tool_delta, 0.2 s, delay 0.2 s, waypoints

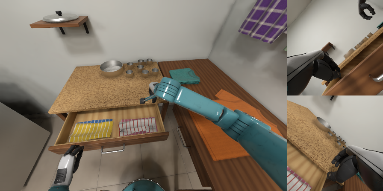R 50 412 368, -1 99 13, -12 -13 98, 28, tips 15 25 124, 21 68 126, 4 69 125. L -295 520 135, -10 65 75, 9 76 -65, 0, tips 15 -41 124, 21 -53 125, 4 -53 125. Base. Head 0 47. Camera 1308, 0 73 68, 100 0 0

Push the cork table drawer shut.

R497511489499500500501t500499500i500501500m500500500 L489528513516500500500t503473488i498519492m501510496 B500500500 E500501
